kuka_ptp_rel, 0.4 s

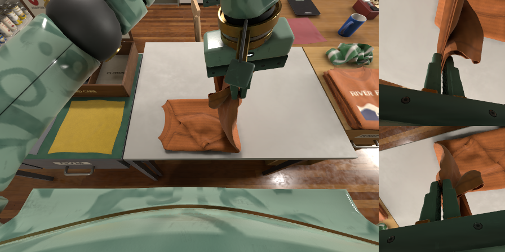R joints 126 24 -99 122 151 -111 131, 335 -99 1100, 0 -21 -98, 1 98 -21, 5. L joints 94 -12 -58 50 116 -128 102, 544 -101 1100, 1 -20 -98, 1 98 -20, 5. Torso joints 328. Base. Head 0 63. Camera 133 0 1344, 45 0 -89, 0 -100 0

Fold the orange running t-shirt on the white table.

R: PTP_REL {A1 0.59, A2 2.08, A3 -4.34, A4 2.95, A5 -1.11, A6 -1.90, A7 0.24}
R: GRIP(7.0)
L: PTP_REL {A1 -2.35, A2 -2.80, A3 1.57, A4 -2.60, A5 -6.46, A6 8.26, A7 -5.79}
L: GRIP(6.8)
